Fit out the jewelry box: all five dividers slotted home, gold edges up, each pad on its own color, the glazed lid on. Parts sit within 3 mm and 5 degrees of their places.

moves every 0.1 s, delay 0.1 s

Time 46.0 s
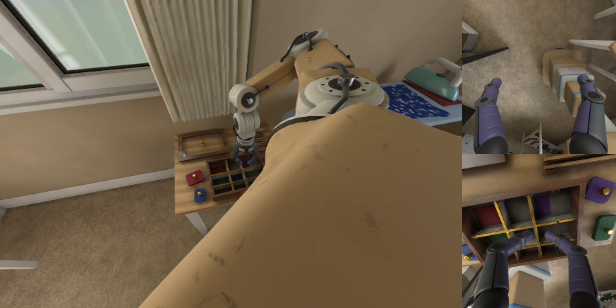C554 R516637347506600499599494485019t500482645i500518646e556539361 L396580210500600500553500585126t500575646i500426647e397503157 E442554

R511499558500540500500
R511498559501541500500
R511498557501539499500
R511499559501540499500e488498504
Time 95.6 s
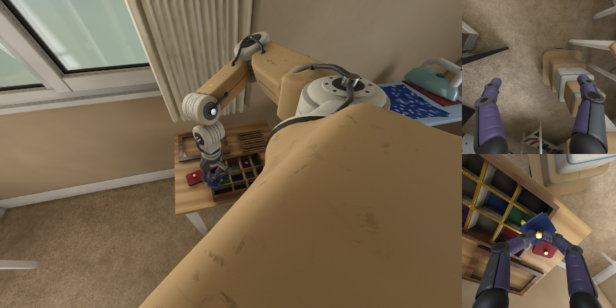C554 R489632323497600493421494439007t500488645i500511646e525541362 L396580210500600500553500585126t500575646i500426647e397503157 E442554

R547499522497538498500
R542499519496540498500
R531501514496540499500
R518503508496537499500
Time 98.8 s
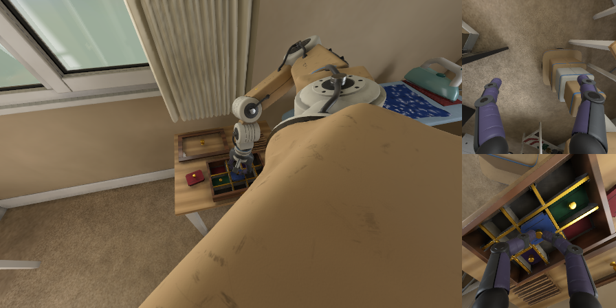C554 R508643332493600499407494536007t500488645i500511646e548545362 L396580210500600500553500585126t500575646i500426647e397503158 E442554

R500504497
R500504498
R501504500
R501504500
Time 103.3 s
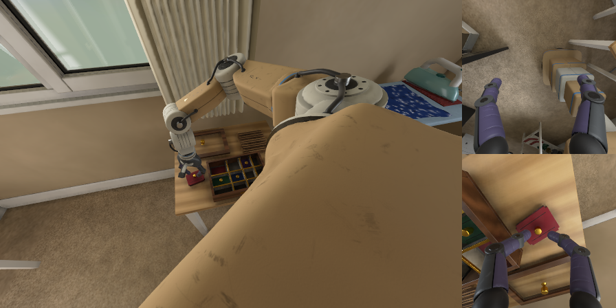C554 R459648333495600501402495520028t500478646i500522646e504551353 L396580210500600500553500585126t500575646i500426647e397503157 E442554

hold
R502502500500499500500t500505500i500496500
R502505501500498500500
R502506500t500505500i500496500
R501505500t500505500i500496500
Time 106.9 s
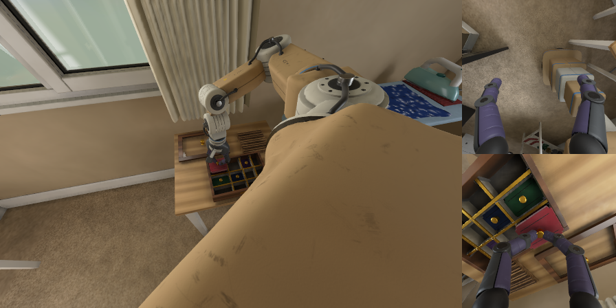C554 R487638341496600502407495537006t500490645i500513646e531544363 L396580210500600500553500585126t500575646i500426647e397503157 E442554

R500504500
R499503501
R499502500
R499502500
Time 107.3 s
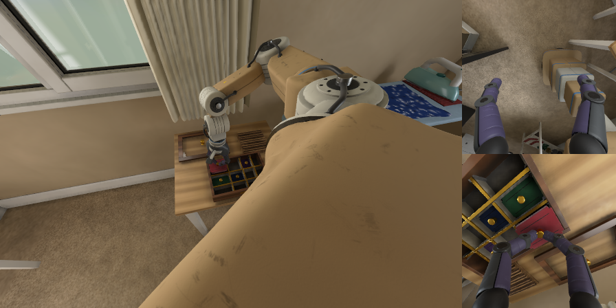C554 R486640342496600502407495537006t500490645i500513646e531545362 L396580210500600500553500585126t500575646i500426647e397503157 E442554

R500502500
R500502499
R501503499
R501504499
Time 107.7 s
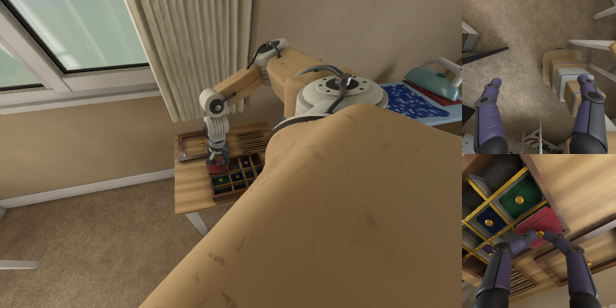C554 R486642342496600502407495537006t500490645i500513646e530546362 L396580210500600500553500585126t500575646i500426647e397503157 E442554

R501504499
R502504498
R502504498
R501504499
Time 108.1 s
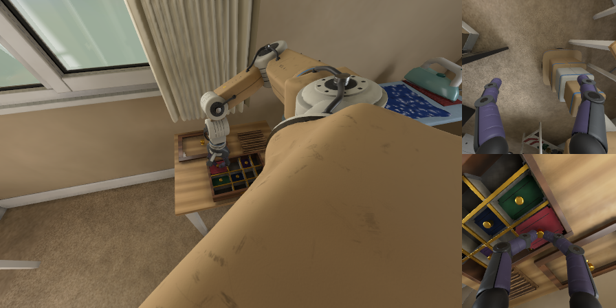C554 R487644341496600502407495537006t500490645i500513646e530547362 L396580210500600500553500585126t500575646i500426647e397503157 E442554

R500504500
R500504500
R501505499
R501504499
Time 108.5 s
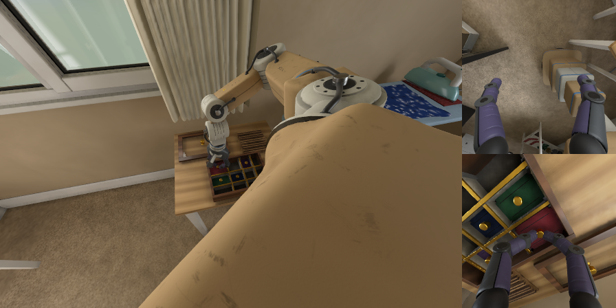C554 R486647342496600502407495537006t500490645i500513646e530548362 L396580210500600500553500585126t500575646i500426647e397503157 E442554

R501504499
R501504499
R501504499
R501504499
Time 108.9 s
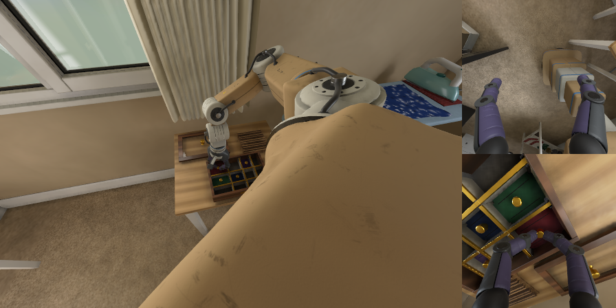C554 R486649342496600502407495537006t500490645i500513646e529550361 L396580210500600500553500585126t500575646i500426647e397503157 E442554

hold
R500500499
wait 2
R501499499t500511495i500482492
R501498499t500501500i500498500
R501497499t500498500i500502500
R501495499t500496500i500503500
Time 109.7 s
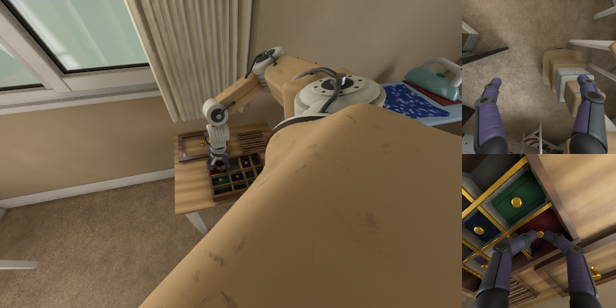C554 R487650341496600502407495537009t500489646i500514646e530550361 L396580210500600500553500585126t500575646i500426647e397503157 E442554

R500487499t500489500i500508500e498491502
R500479500t500485500i500513500
R498474504t500489500i500509500
R495473510t500495500
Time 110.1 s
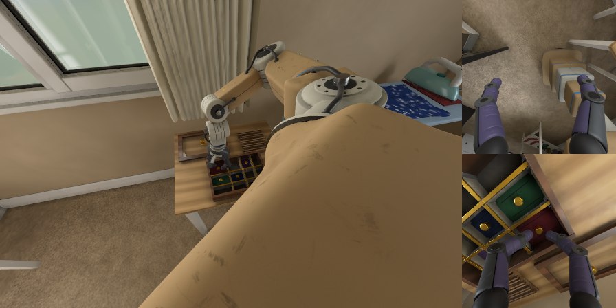C554 R486644342496600502407495537031t500476646i500524646e530545362 L396580210500600500553500585126t500575646i500426647e397503157 E442554

R488479521500499500500
R482490533500498500500
R476495543500497500500
R473499548501497500500
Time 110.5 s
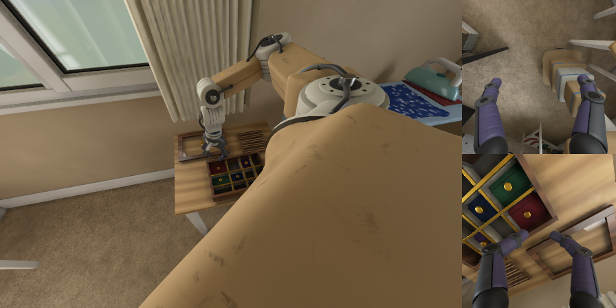C554 R479637356496600501406495535036t500474646i500526646e528542363 L396580210500600500553500585126t500575646i500426647e397503157 E442554

R471504551501497501500e470499495
R472509549501498501500
R475514545501498501500
R480518536
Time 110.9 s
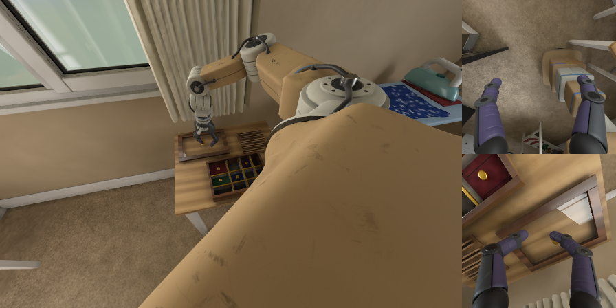C554 R468641374495600501405495532036t500474646i500526646e514544359 L396580210500600500553500585126t500575646i500426647e397503157 E442554

R488514523
R494508512
R499503503
R500500500
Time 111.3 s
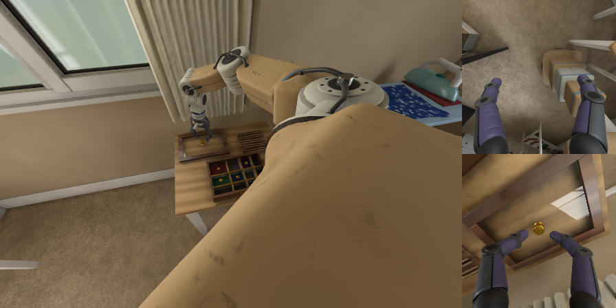C554 R463646383495600501405495531036t500474646i500526646e505548355 L396580210500600500553500585126t500575646i500426647e397503157 E442554

R501499499501500500500
R501499499
hold
Rt500504500i500496500
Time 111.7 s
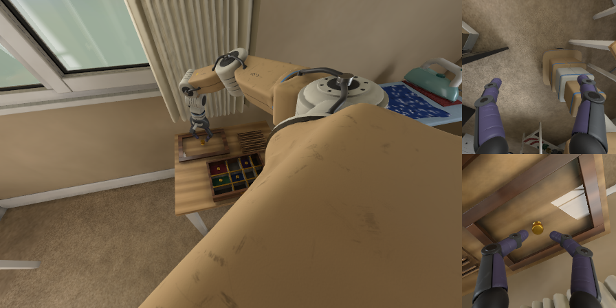C554 R463646384495600502405494531036t500474646i500526646e505549354 L396580210500600500553500585126t500575646i500426647e397503157 E442554

R502502497500499500500
R502506497t500504500i500496500
R502507497t500504500i500496500
R502506497t500504500i500496500
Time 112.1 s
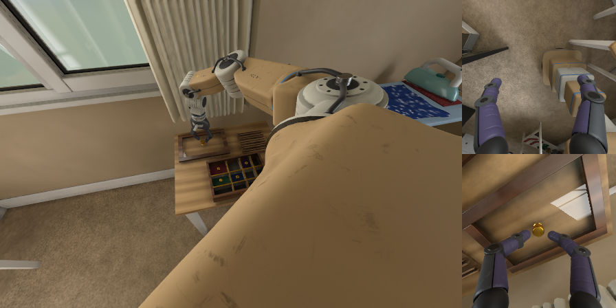C554 R463649383495600501405495530027t500479646i500522646e504550354 L396580210500600500553500585126t500575646i500426647e397503157 E442554

R501504498t500504500i500496500
R501502499t500504500i500496500
Rt500504500i500496500
R501499498t500499500i500496500
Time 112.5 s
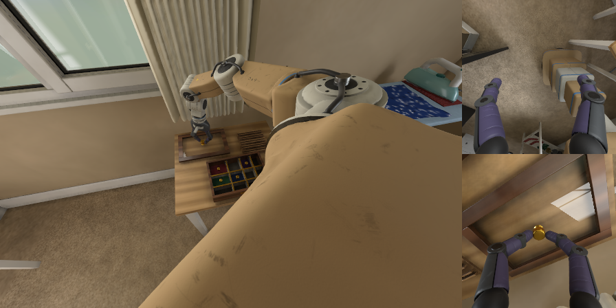C554 R463651383495600501405495530019t500482646i500517647e504552353 L396580210500600500553500585126t500575646i500426647e397503157 E442554

R501499498t500503499i500495499
Rt500512495i500483493
Rt500521491i500473487
Rt500522489i500470484
Rt500522490i500470484
R501497498
R501492498
R502486498
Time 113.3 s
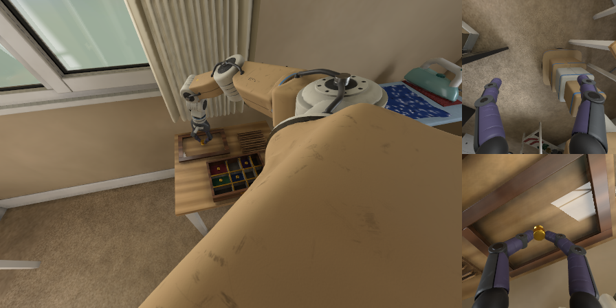C554 R463651383495600501405495530015t500485645i500516646e504551353 L396580210500600500553500585126t500575646i500426647e397503157 E442554

R505474495
R510463489
R520457478
R529459467500499500500e544475516
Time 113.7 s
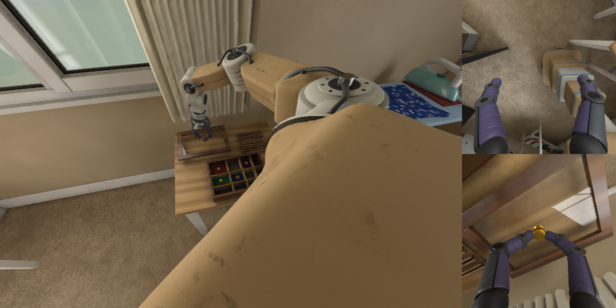C554 R466640380495600502405494530014t500485645i500516646e517542360 L396580210500600500553500585126t500575646i500426647e398503157 E442554

R536469460e543482511
R541479455e543491506
R542488455e538498502
R542495454499499499500e532500500
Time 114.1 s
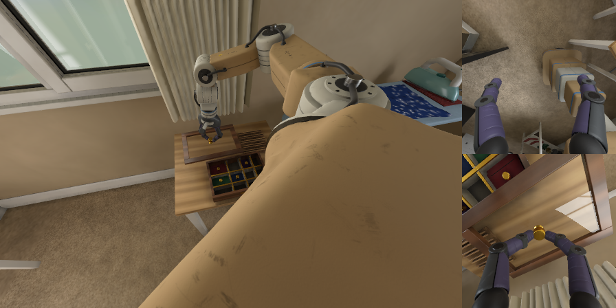C554 R481628363494600503405494529014t500485645i500516646e537537363 L396580210500600500553500585126t500575646i500426647e397503157 E442554

R542499454e529500499
R541499454e525501498
R538501458e520504497
R534505463499499500500e514505496
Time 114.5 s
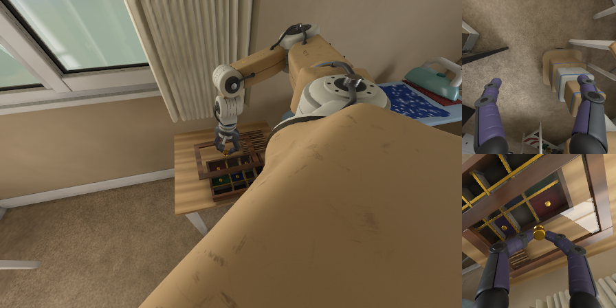C554 R499628344494600503404494528014t500485645i500516646e548538362 L396580210500600500553500585126t500575646i500426647e397503157 E442554

R525510472
R514513483
R507511491499500499500
R503507497
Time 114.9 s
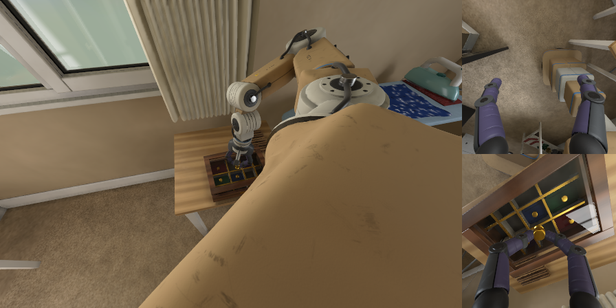C554 R508633334494600502404494527014t500485645i500516646e550541362 L395580210500600500553500585126t500575646i500426647e397503157 E442554

R501502499
hold
hold
R500497499499501500500
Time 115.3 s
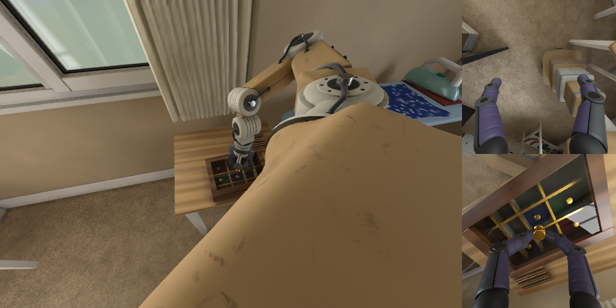C554 R508635334495600502404495527014t500485645i500516646e550541362 L396580210500600500553500585126t500575646i500426647e397503157 E442554

R501497500498502501500
R501499500
R501502499
R500504498
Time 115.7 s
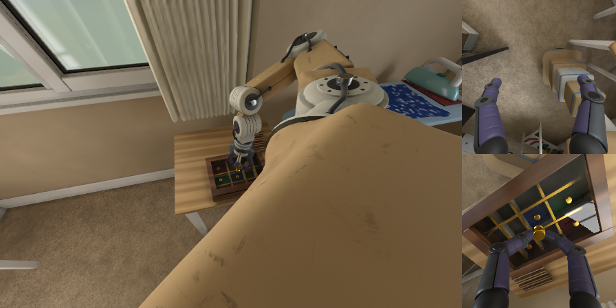C554 R508636335494600500405494529014t500485645i500516646e552541361 L396580210500600500553500585126t500575646i500426647e397503157 E442554

R501504499
R501503499
R501502499
hold
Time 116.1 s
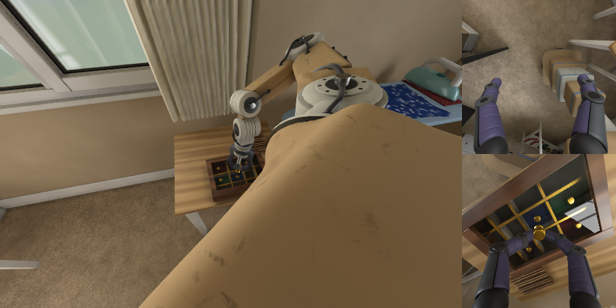C554 R508639334494600500405494529014t500485645i500516646e551542361 L396580210500600500553500585126t500575646i500426647e397503157 E442554

R500499499
R500500499
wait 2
R500499499t500511496i500483494
R500497499t500501500i500499500
Rt500498500i500502500
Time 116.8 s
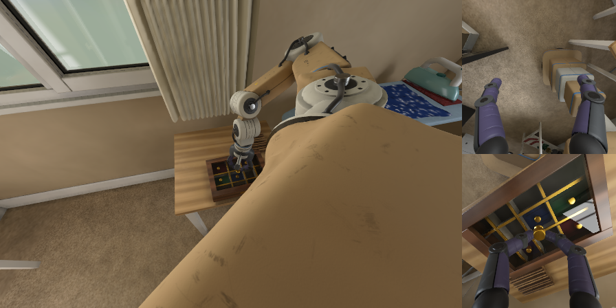C554 R508639335494600500405494529015t500484646i500516646e551542361 L396580210500600500553500585126t500575646i500426647e397503158 E442554

R501496499t500496500i500504500
R501489499t500490499i500510499
R501479499t500478500i500521500
R500469498500500499500t500482500i500518500
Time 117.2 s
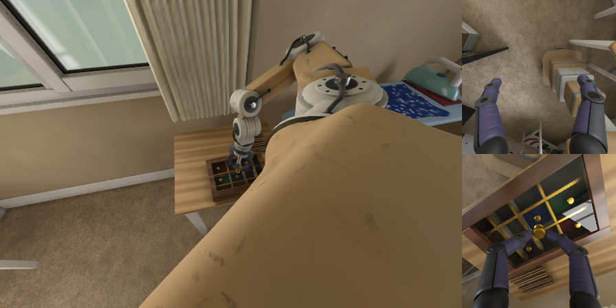C554 R508636335494600500405494529030t500476646i500523646e553540361 L396580210500600500553500585126t500575646i500426647e397503157 E442554

R500461498i500511500
R501467497500500498500i500504500e494480503
R502483497e492485502
hold
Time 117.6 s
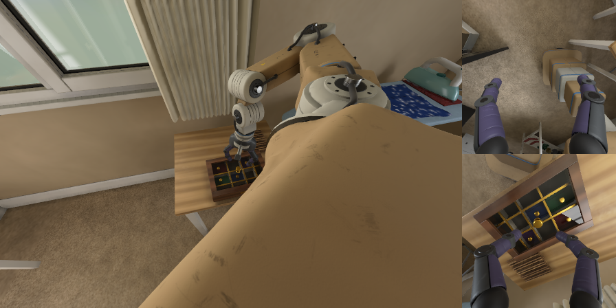C554 R508622334495600500404495529059t500461646i500537646e552534362 L396580210500600500553500585126t500575646i500426647e397503158 E442554

hold
hold
hold
hold
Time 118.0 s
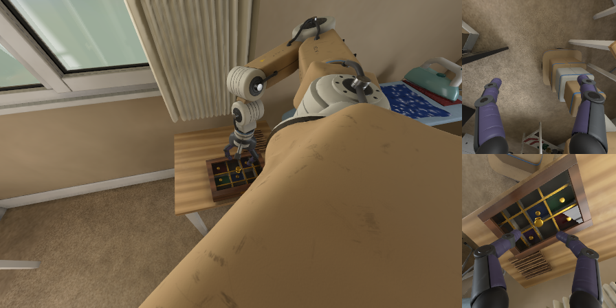C554 R509622334496600500404496529060t500461646i500537646e552534362 L396580210500600500553500585126t500575646i500426647e397503157 E442554

hold
hold
hold
hold
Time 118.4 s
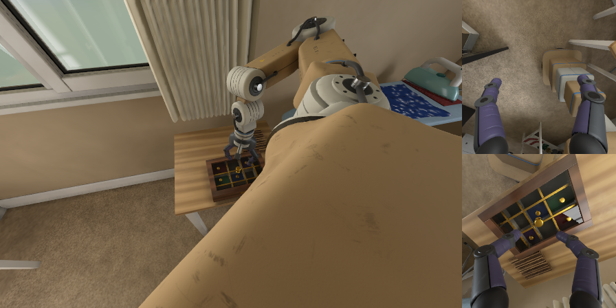C554 R509622334496600500404496529060t500461646i500537646e552534362 L396580210500600500553500585126t500575646i500426647e397503157 E442554

hold
hold
hold
hold
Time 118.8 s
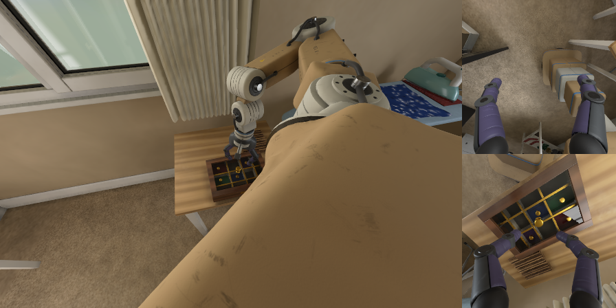C554 R509622334496600500404496529060t500461646i500537646e552534362 L396580210500600500553500585126t500575646i500426647e397503157 E442554

done
